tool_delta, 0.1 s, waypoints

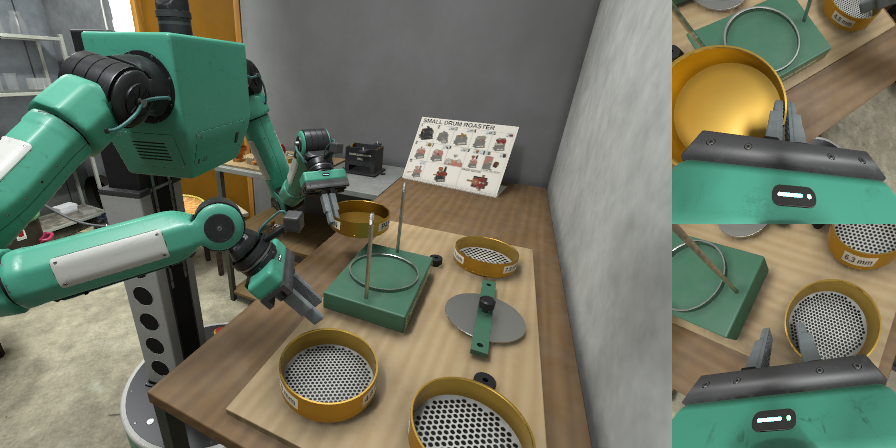R -28 367 479, 66 75 5, 8 0 -100, 34. L 2 335 782, 26 75 -61, -92 0 -39, 5. Base. Camera 467, 1 41 91, 100 -3 0

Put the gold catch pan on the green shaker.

R501499500500500500500 L530536516500500501495 B501501500
